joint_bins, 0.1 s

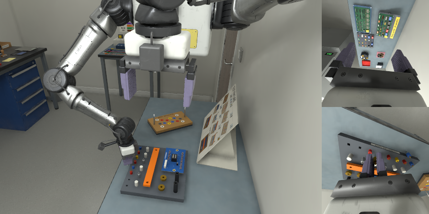R joints 39 35 -102 103 34 -65 -39, 274 -142 87, 0 0 -100, -82 -57 0, 11. L joints 110 19 -107 74 -69 86 -128, 609 90 607, 0 0 -100, 0 100 0, 94. Torso joints 748. Base. Camera 948 179 779, -84 -21 -50, -24 97 0

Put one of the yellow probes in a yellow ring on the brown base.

121 127 126 134 118 123 137 18 128 128 128 128 128 128 128 255 128 128 128 128
